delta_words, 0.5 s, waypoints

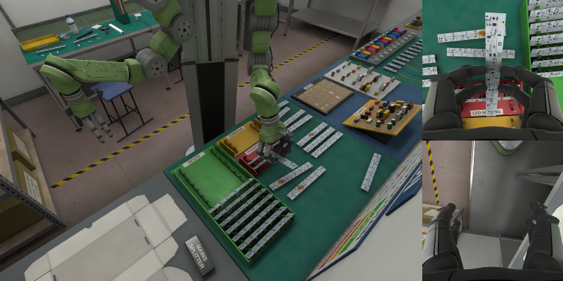R -478 583 607, 0 100 0, 78 0 -62, 126, tips 18 -74 147, 18 74 147, -18 74 147, -18 -74 147. L 213 644 490, 25 92 -29, -85 7 -53, 19, tips 18 18 130, 18 -17 130, -18 -17 130, -18 17 130. Base. Camera 736, -3 74 67, 100 4 0

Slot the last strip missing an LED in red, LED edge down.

R right 0 L left 40 away 34 tipaway 3 cw 39 tipright 24 close 15t500498499i500503498m500504498r500495498 B500500500
